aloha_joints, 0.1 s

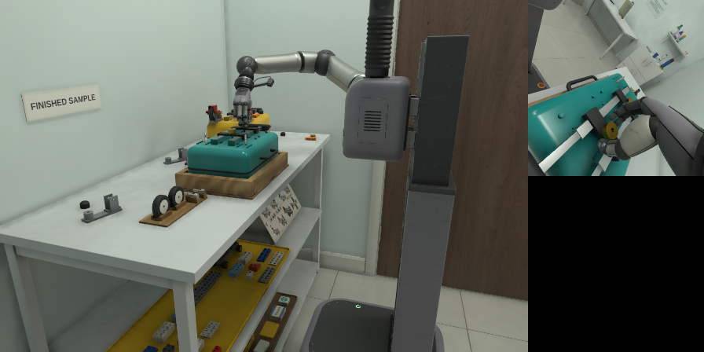R joints 120 45 66 94 -37 -68 -63, 466 -68 925, 0 -1 -100, -16 99 -1, 33, tips 13 16 104, 20 63 106, 5 62 105, -9 33 56. Torso joints 636. Base. Camera -39 1100 1153, 34 -89 -31, -94 -35 -1
[2.101, 0.790, 1.146, 1.636, -0.653, -1.189, -1.096, 0.41, 0.013, 0.016, 0.104, 0.020, 0.063, 0.106, 0.005, 0.062, 0.105, -0.009, 0.033, 0.056, 0.636, 0.000, 0.000, 0.000]

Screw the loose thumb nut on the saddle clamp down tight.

[1.975, 0.597, 1.243, 1.358, -0.586, -1.602, -1.642, 0.36, 0.013, 0.019, 0.104, 0.020, 0.058, 0.105, 0.005, 0.059, 0.105, -0.009, 0.034, 0.055, 0.636, 0.000, 0.000, 0.000]
